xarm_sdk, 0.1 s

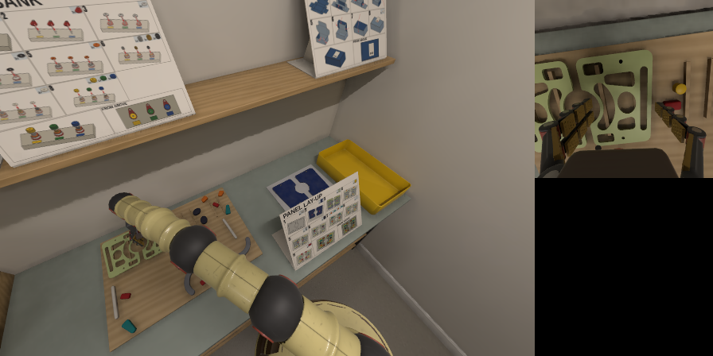R 314 793 31, 0 0 -100, 63 -78 0, 117. Base. Camera 50 218 903, 63 12 -77, 19 -98 1
arm.set_servo_cartesian([313.6, 793.4, 31.3, -180.0, 0.1, 38.9])
arm.set_gripper_position(756)
base.move(0.0, 0.0, 0.0)

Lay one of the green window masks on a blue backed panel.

arm.set_servo_cartesian([313.5, 793.4, 26.6, -180.0, 0.0, 38.9])
